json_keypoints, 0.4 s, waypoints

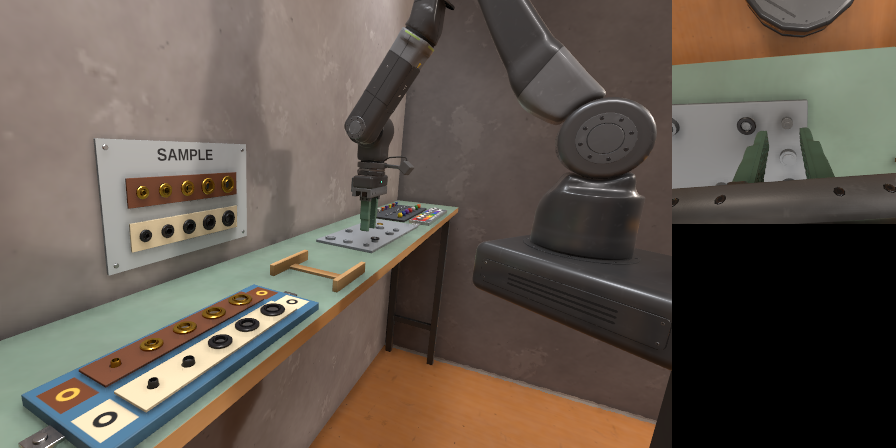R 457 151 61, -1 0 -100, -53 85 1, 32. Base. Camera -217 654 244, 83 -51 -22, -51 -86 5
{"arm": {"points": [457.9, 150.4, 181.3, 470.8, 128.7, 61.1, 443.3, 173.0, 61.5]}, "base": [0.0, 0.0, 0.000]}

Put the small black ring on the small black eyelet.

{"arm": {"points": [480.7, 110.5, 163.5, 494.1, 88.0, 43.5, 466.7, 132.3, 43.4]}, "base": [0.0, 0.1, 0.000]}
